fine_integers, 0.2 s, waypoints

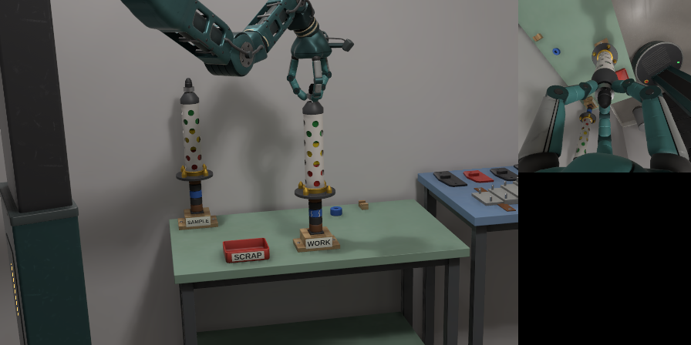R 590 326 395, 0 0 -100, -94 -35 0, 25, tips 0 -21 152, 19 11 152, -17 10 151. Base. Camera -251 -1392 721, 36 90 -26, 92 -38 -4
58960,32557,39460,-25805,17880,-35,2512,0,-2123,15231,1852,1070,15150,-1728,998,15137,0,0,0

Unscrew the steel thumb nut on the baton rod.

58915,32600,39452,-25255,18666,29,2713,0,-2269,15170,1887,1081,15107,-1763,1010,15093,0,0,-1
